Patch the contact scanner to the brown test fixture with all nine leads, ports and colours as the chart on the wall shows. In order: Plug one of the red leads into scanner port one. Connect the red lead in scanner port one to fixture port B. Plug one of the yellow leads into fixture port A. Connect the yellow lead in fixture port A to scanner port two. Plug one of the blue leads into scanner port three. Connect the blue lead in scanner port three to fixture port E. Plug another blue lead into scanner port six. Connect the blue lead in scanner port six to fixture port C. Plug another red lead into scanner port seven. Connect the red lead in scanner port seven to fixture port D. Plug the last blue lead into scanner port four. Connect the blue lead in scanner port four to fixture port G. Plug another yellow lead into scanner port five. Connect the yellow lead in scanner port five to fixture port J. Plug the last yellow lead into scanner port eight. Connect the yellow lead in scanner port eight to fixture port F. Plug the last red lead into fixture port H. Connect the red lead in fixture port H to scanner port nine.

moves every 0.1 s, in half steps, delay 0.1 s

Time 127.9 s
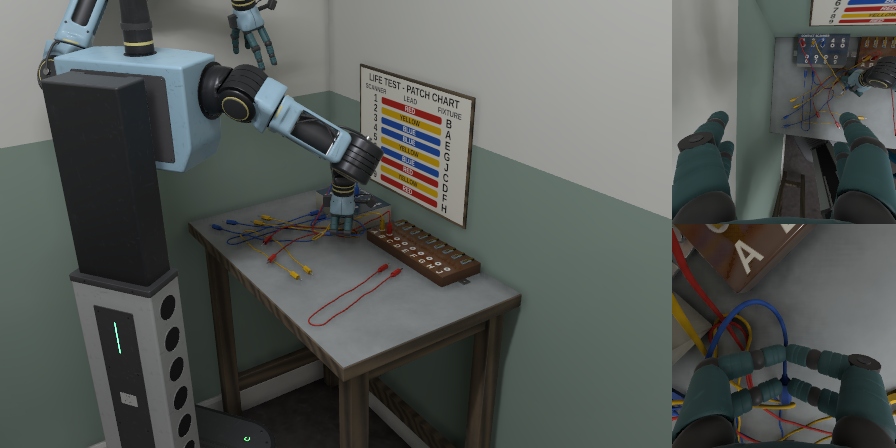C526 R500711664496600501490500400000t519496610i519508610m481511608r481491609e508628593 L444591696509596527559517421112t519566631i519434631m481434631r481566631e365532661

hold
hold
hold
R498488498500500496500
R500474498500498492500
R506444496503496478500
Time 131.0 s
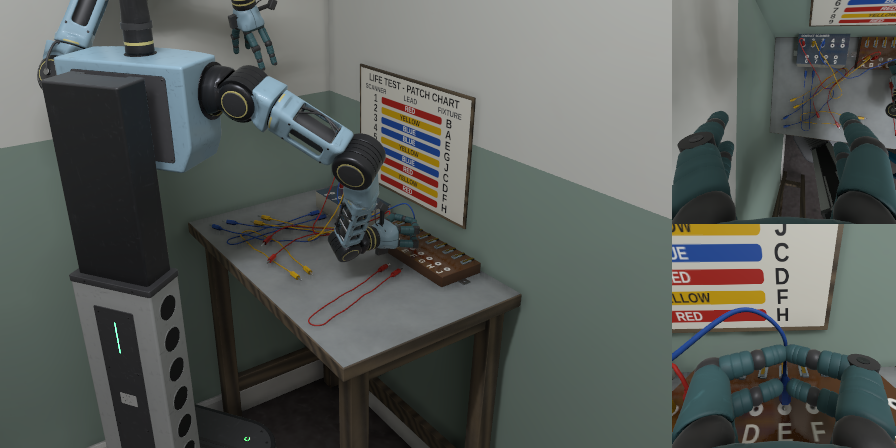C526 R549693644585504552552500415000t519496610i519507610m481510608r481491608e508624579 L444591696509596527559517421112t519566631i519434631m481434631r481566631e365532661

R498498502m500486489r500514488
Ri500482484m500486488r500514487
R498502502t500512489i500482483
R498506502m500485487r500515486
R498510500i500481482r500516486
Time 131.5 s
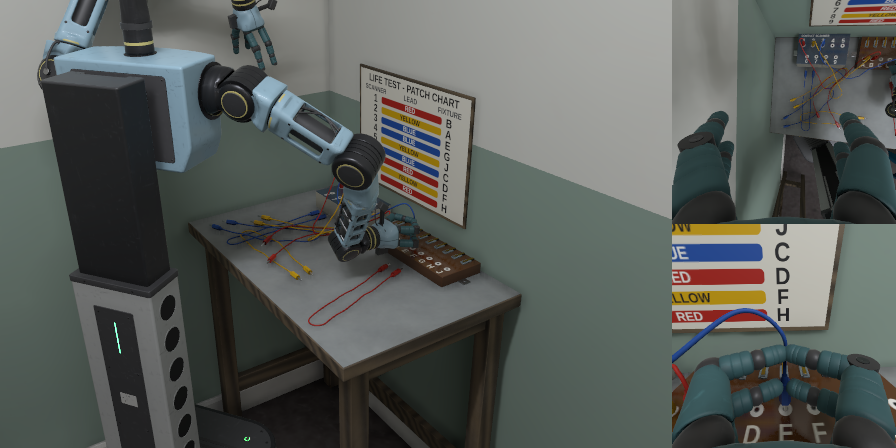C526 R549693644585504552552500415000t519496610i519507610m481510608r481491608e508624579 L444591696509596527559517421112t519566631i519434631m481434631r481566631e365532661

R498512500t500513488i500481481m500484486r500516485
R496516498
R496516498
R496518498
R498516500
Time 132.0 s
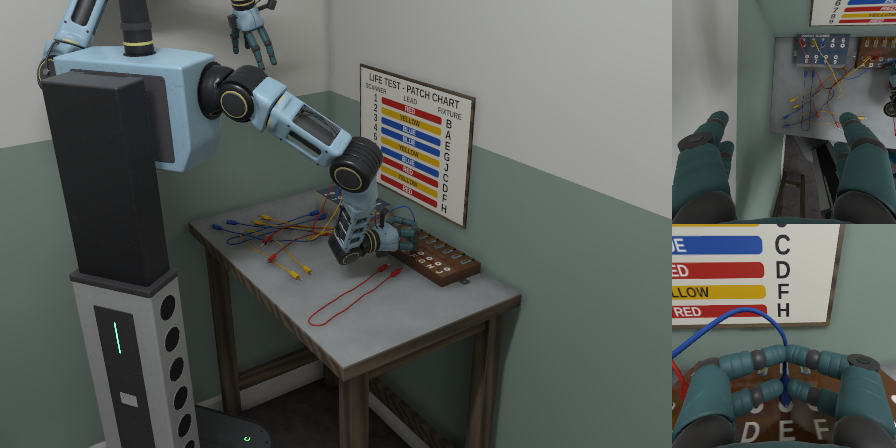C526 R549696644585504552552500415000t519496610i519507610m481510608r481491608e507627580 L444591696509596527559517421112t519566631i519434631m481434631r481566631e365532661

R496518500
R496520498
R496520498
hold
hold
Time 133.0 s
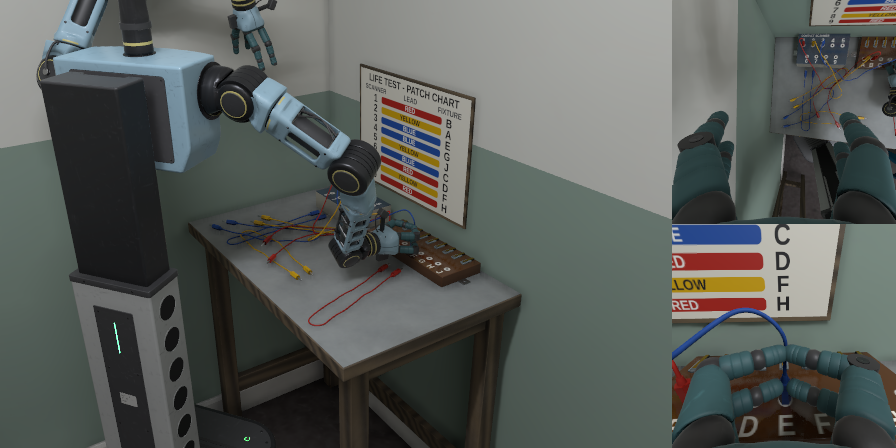C526 R549698644585504552552500415000t519496610i519507610m481510608r481492608e506628581 L444592696509596527559517421112t519566631i519434631m481434631r481566631e365532661

hold
R490498495t500511489i500482483m500485487r500515487
R479494489502500502500t500502494i500492490m500493493r500506493
R457480476506498506500t500489498i500508497m500506499r500493499
R430462466512496509500t500486500i500516500m500513501r500486501
R406428461525498517500t500483502i500517502m500514502r500485502
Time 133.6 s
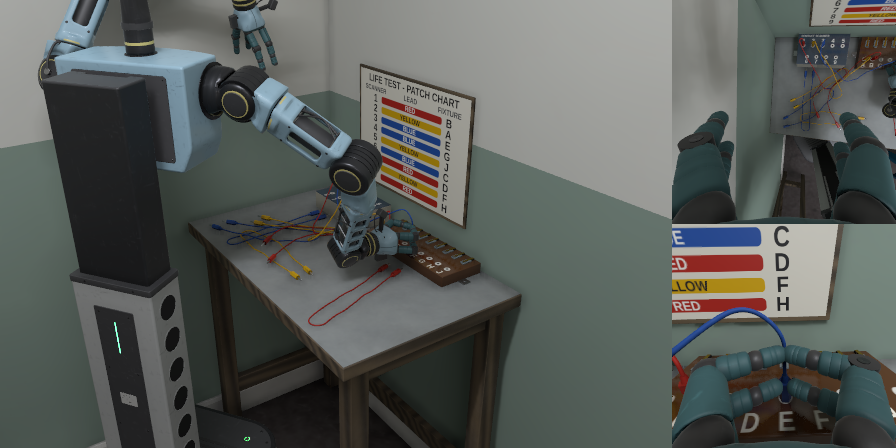C526 R547698643585504552552501415000t519494607i519507607m481510607r481492607e507627580 L444592696509596527559517421112t519566631i519434631m481434631r481566631e365532661

R396400471539502526500m500510502
R400382501558508543500
R412380535575514558500t500498500i500502500
R423398568586520574500
R432422590588524584500
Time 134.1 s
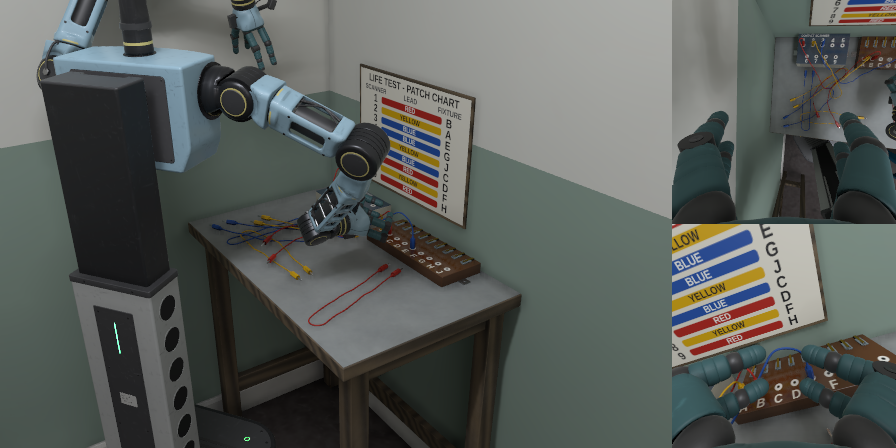C526 R528680640585509552545537419030t519477609i519523609m481523609r481477609e511616573 L444591696509596527559517421112t519566631i519434631m481434631r481566631e365532661

R437448601587526592500
R439470607583528596500
R439488607577530598500
R435500607571534601500
R431508606565538603500e483552551
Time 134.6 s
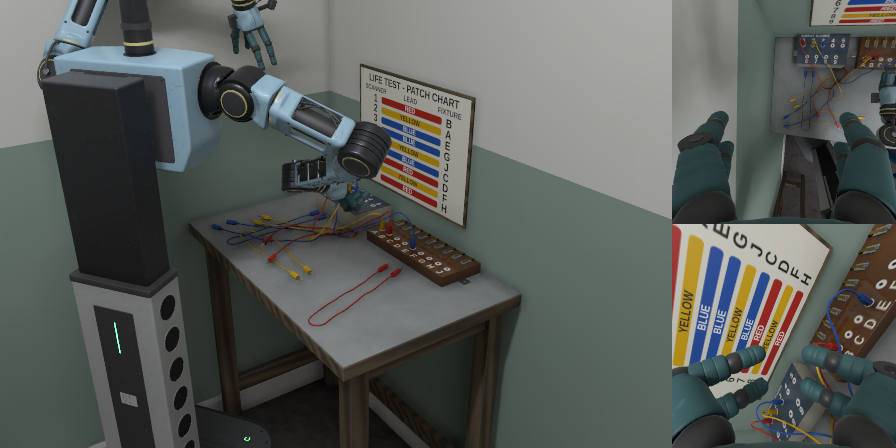C526 R516670659581534547490588454030t519477609i519523609m481523609r481477609e511618578 L444591696509596527559517421112t519566631i519434631m481434631r481566631e365532661

R427512604559544603500
R423516602551548602500
R417520602543554600500
R415526602535558598500
R413532603527564597500
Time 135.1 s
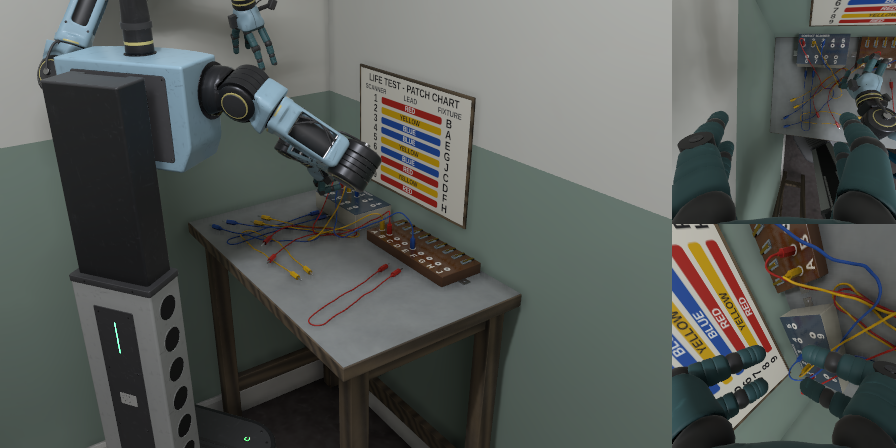C526 R501674680560566545425566503030t519477609i519523609m481523609r481477609e505631589 L444591696509596527559517421112t519566631i519434631m481434631r481566631e365532661

R413542603515568593500
R415552600505572590500
R417568594492576581500
R420582586480578573500
R431598568471576560500
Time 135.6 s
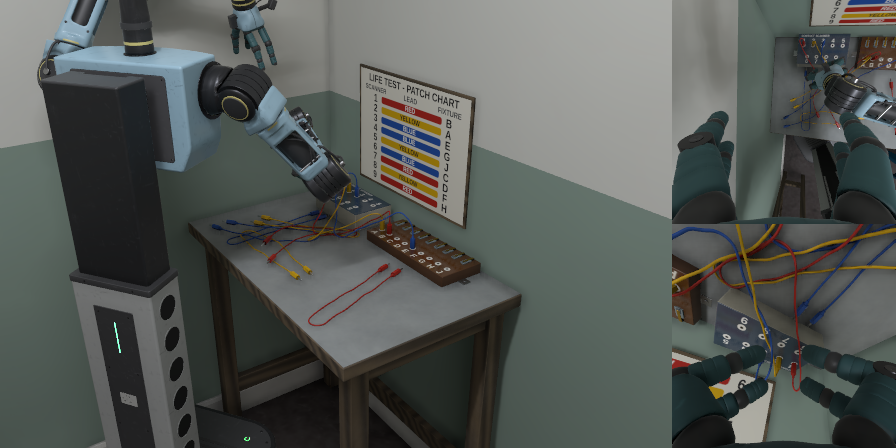C526 R484684701527591531414509551030t519477609i519523609m481523609r481477609e488645611 L444591696509596527559517421112t519566631i519434631m481434631r481566631e365532661

R442602547466570548500
R459588522472554531500
R474564505479536517500
R488536497
hold
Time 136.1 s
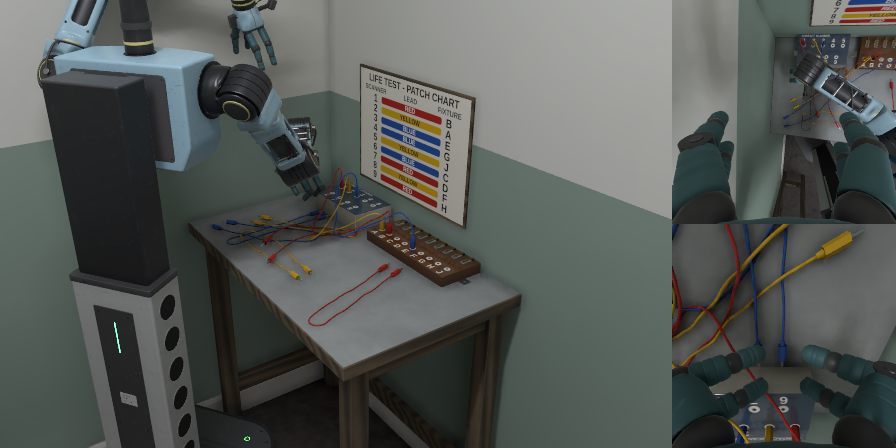C526 R473702710504600505444498583030t519477609i519523609m481523609r481477609e472643631 L444591696509596527559517421112t519566631i519434631m481434631r481566631e365532661

hold
hold
hold
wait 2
R500500496
hold
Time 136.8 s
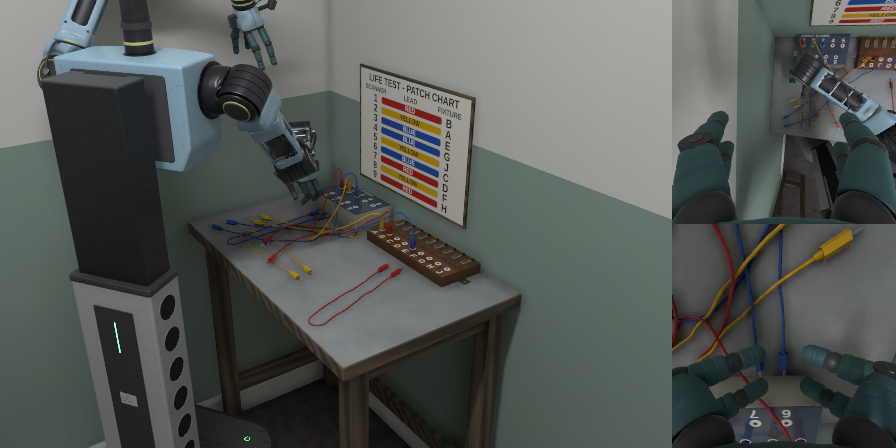C526 R473704710504600503447500585030t519477609i519523609m481523609r481477609e471643632 L444591696509596527559517421112t519566631i519434631m481434631r481566631e365532661

hold
hold
R500524500500502500500t500505500i500495500m500495500r500505500
R502548500
R502564502t500505500i500495500m500495500r500505500
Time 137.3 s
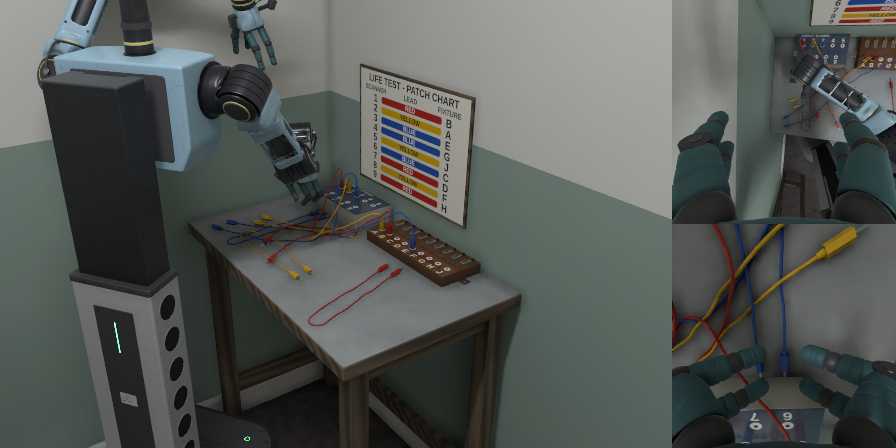C526 R473706710504600502447500585026t519479609i519521609m481521609r481479609e471643632 L444591696509596527559517421112t519566631i519434631m481434631r481566631e365532661

R500562502500502500500t500505500i500495500m500495500r500505500
R500548500t500505500i500495500m500495500r500505500
R498532498t500505500i500495500m500495500r500505500
R500516498t500505500i500495500m500495500r500505500
Rt500505500i500495500m500495500r500505500
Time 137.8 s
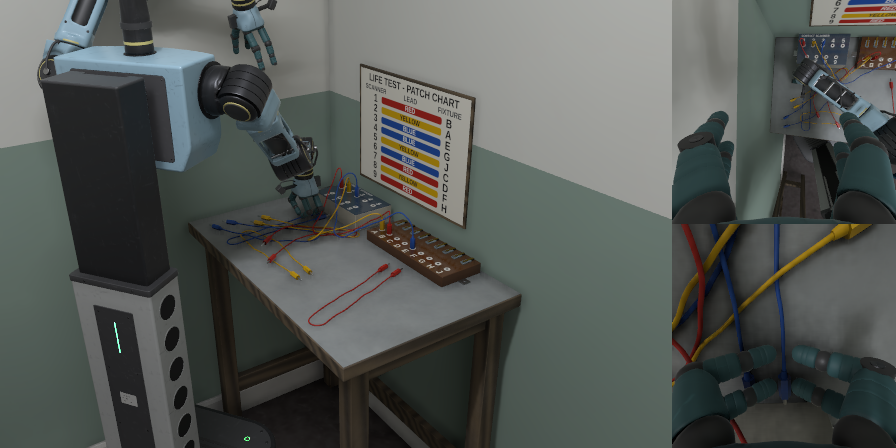C526 R473717710503600502448500585012t519487609i519514609m481514609r481486609e468642635 L444591696509596527559517421112t519566631i519434631m481434631r481566631e365532661

Rt500505500i500495500m500495500r500505500
Rt500505500i500495500m500495500r500505500
Rt500505500i500495500m500501500r500499500
R498500498t500505500i500495500m500501500r500499500
Rt500505500i500495500m500501499
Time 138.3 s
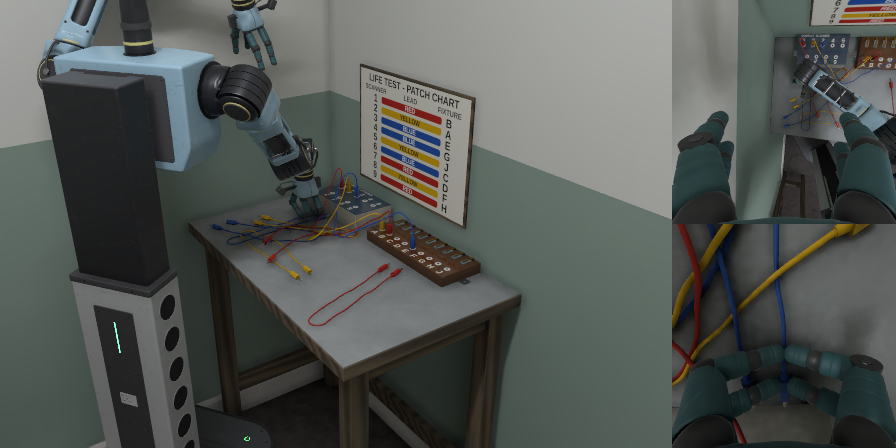C526 R474717710504600502448500585000t519494610i519508609m481511610r481489610e468642635 L444591696509596527559517421112t519566631i519434631m481434631r481566631e365532661

Rt500506499i500494499
hold
Rt500503498i500495498
Rt500505495i500493494m500495497r500505497
R498498498
R498490498
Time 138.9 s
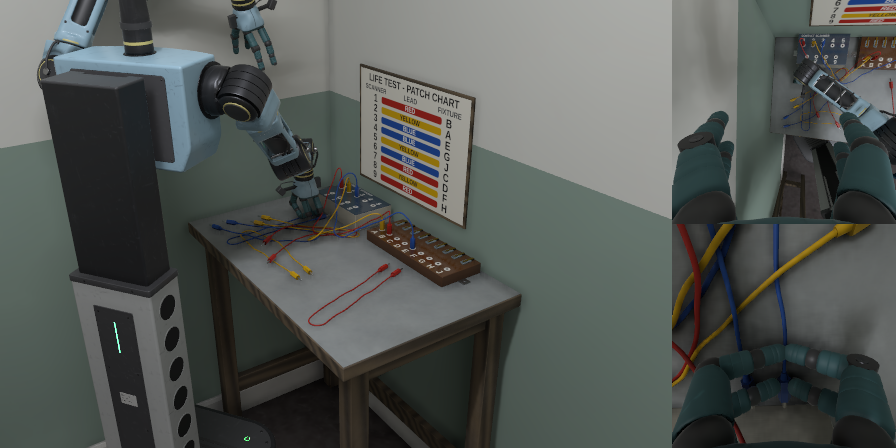C526 R474718710503600502448500585000t519495611i519507611m481511608r481490609e468642635 L444591696509596527559517421112t519566631i519434631m481434631r481566631e365532661

R498478498t500505496i500493495
R500462498
R500452498
R498460496
hold
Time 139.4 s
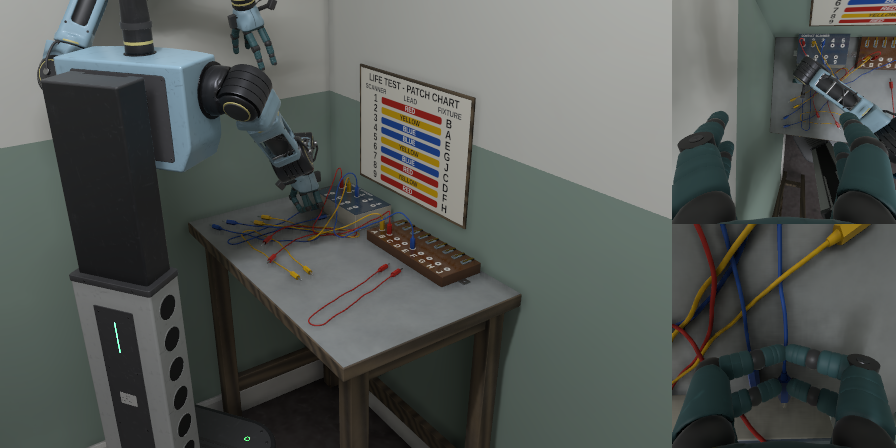C526 R474712710504600502448500585000t519496610i519507611m481510608r481490608e469643634 L444591696509596527559517421112t519566631i519434631m481434631r481566631e365532661

R498490498
hold
hold
hold
R500490500504498498500
R500478502512498495500
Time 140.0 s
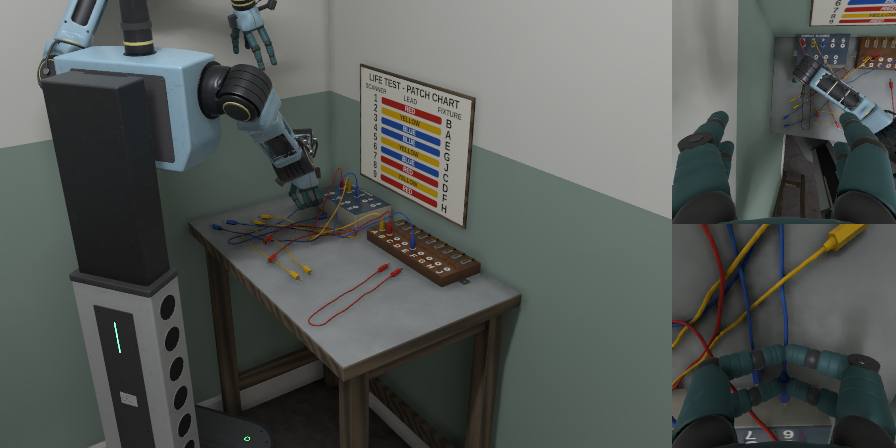C526 R474710710504600502448500585000t519496610i519507611m481510608r481490608e470643633 L444591696509596527559517421112t519566631i519434631m481434631r481566631e365532661

R502458506529494488500
R502444508549492483500
R502440504567488483500
R500444500579484486500
R496448498586482496500
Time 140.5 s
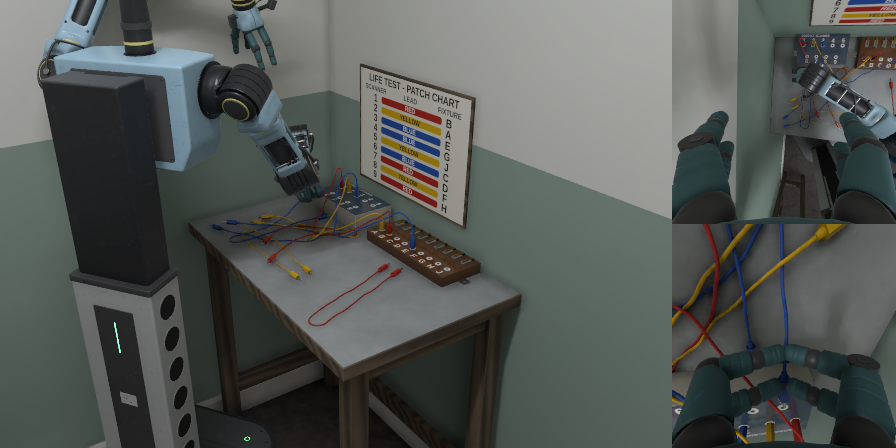C526 R475703712510596524444485582000t519496610i519507611m481510608r481490608e474648622 L444591696509596527559517421112t519566631i519434631m481434631r481566631e365532661

R494448498586482508500
R492446498585486522500r500504498
R492444500582492538500i500492495m500496498
R492442500579504556500t500506496i500491494m500495497r500505497
R494440502572516572500t500506495i500491493m500494496
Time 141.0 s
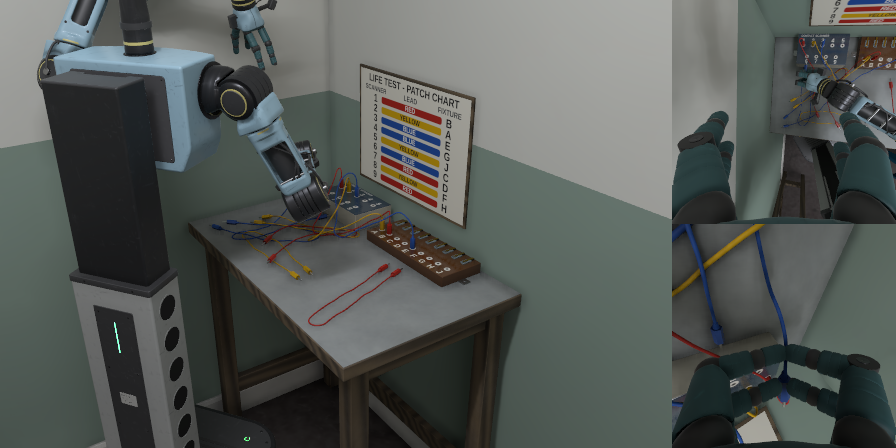C526 R473692714500568573440441555000t519496610i519507611m481510608r481490608e480653597 L444591696509596527559517421112t519566631i519434631m481434631r481566631e365532661

R498438504564526587500t500507495i500490493r500506496
R502440508557534597500i500490492m500493495r500507495
R508444510549540606500t500507494i500489492
R513446511546542612500t500508494i500489491m500492494r500508494
R519450513542544614500i500488491
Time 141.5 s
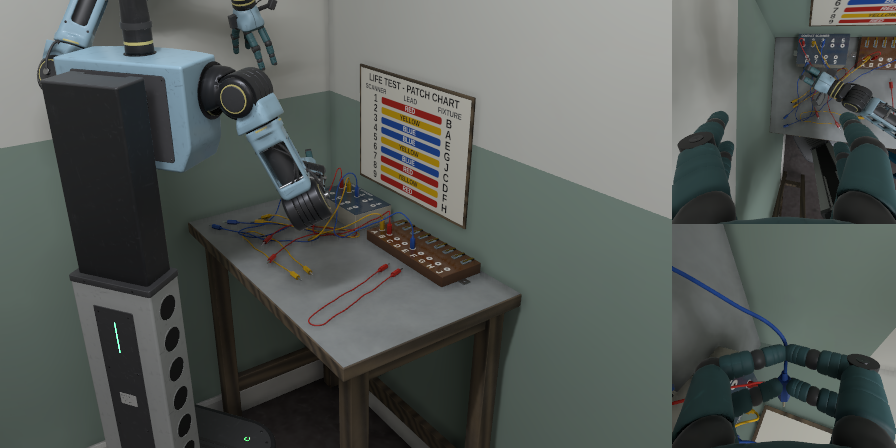C526 R472679715488526596495404526000t519496610i519507610m481510608r481491608e480652587 L444591696509596527559517421112t519566631i519434631m481434631r481566631e365532661

R525454515542544614500t500508493i500488490m500491493r500509493
R531462516542544612500t500509493i500487490m500490493
R537470518542546610500i500487489r500510492
R543482520543548606500t500509492i500486489m500489492
R549498522543552602500i500486488m500489491r500511491
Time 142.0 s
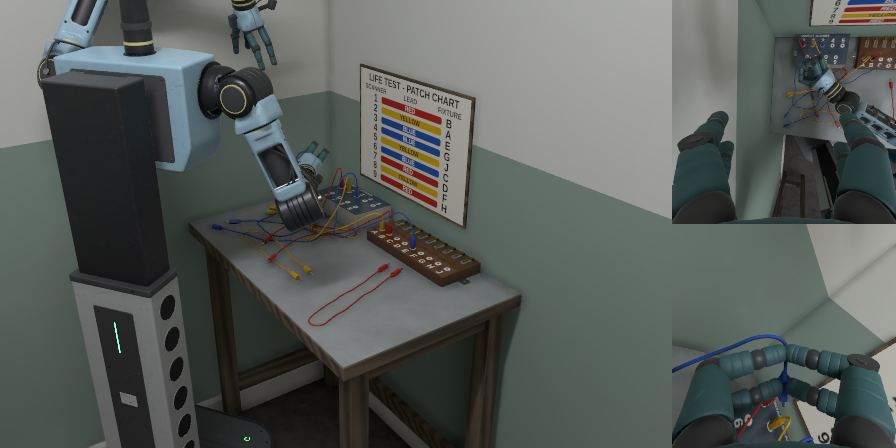C526 R478670719510496599569428490000t519496610i519507610m481509608r481491608e475655590 L444591696509596527559517421112t519566631i519434631m481434631r481566631e365532661

R555520525539558592500t500510492i500485488m500488491
R559544527532560584500t500510491i500485487m500488490r500512490
R551574523518558569500i500484487
R539590516505548554500t500511490i500484485m500487489r500513489
R520582509496534536500i500483485
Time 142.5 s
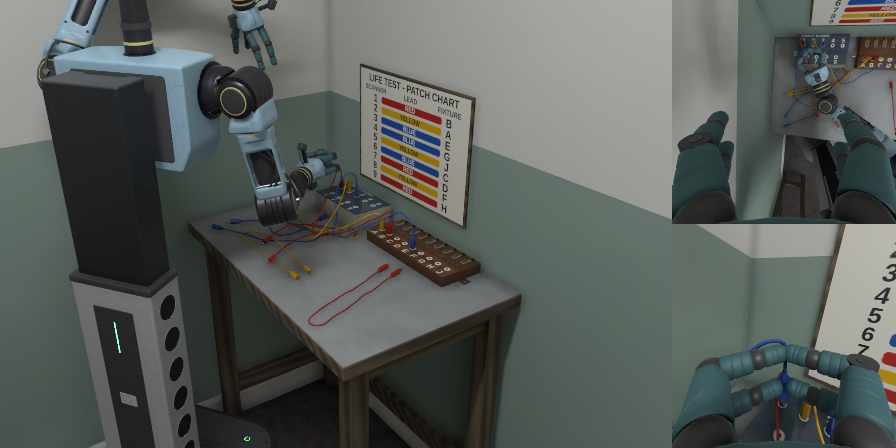C526 R491675724551491586585488448000t519496610i519507610m481509608r481491608e461658603 L444591696509596527559517421112t519566631i519434631m481434631r481566631e365532661

R508560502493520522500m500486488r500514488
Rt500512490i500483485
R500514498t500512489i500482484m500485487r500515487
R500504498496502502500i500482483
Rt500513488i500481482m500484486r500516486
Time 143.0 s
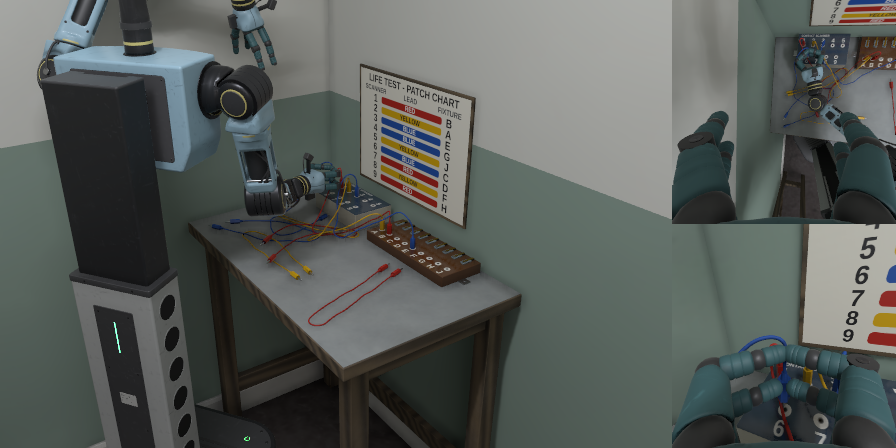C526 R494686725564502577577500436000t519496610i519506610m481509608r481491608e455657611 L444591696509596527559517421112t519566631i519434631m481434631r481566631e365532661

Rm500484485r500516485
hold
hold
hold
R512500495
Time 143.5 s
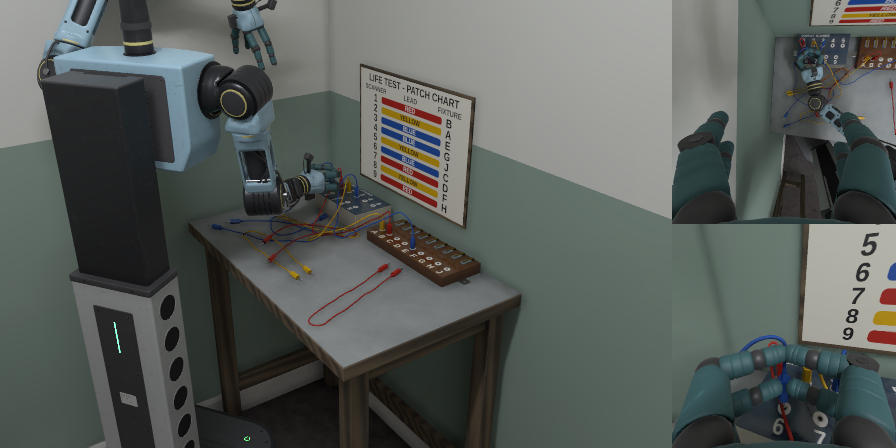C526 R494687725564504576577500436000t519496610i519506610m481509608r481491608e454657611 L444591696509596527559517421112t519566631i519434631m481434631r481566631e365532661

R522500493
R524504491
R514504493
R500504498
R488502505
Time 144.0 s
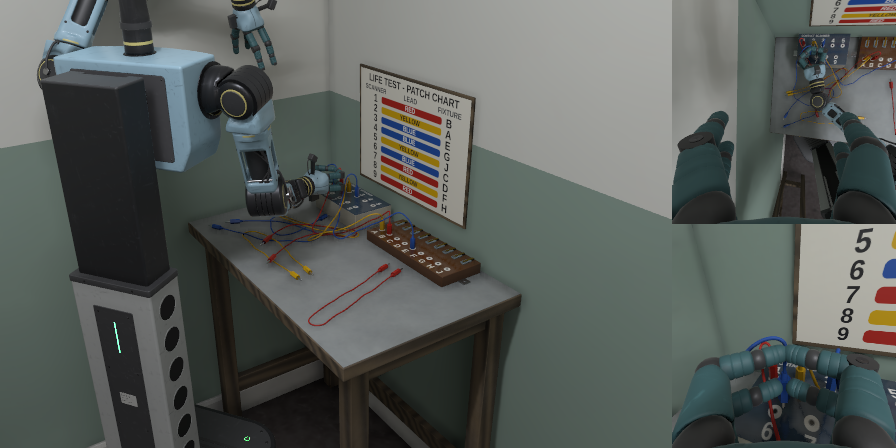C526 R497687724564504577577500436000t519496610i519506610m481509608r481491608e456657611 L444591696509596527559517421112t519566631i519434631m481434631r481566631e365532661

R480500507
R478500509
hold
hold
hold
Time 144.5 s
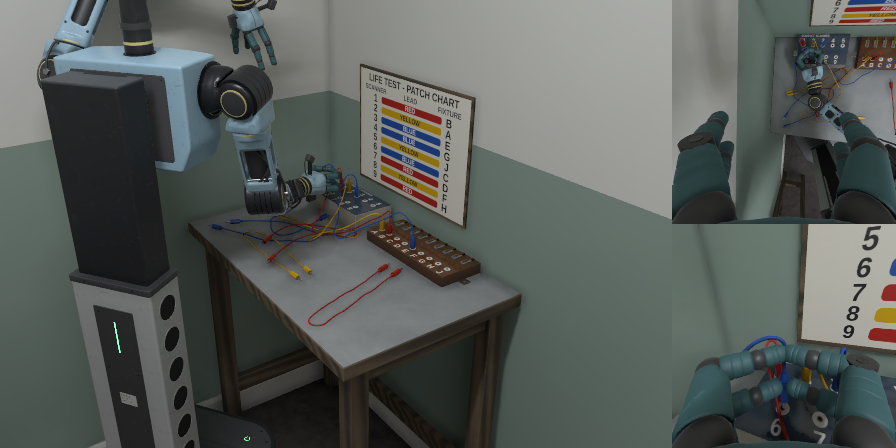C526 R495688725564504576577500436000t519496610i519506610m481509608r481491608e455656613 L444591696509596527559517421112t519566631i519434631m481434631r481566631e365532661

hold
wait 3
R500502498
R500508498
R500512498
R498514500
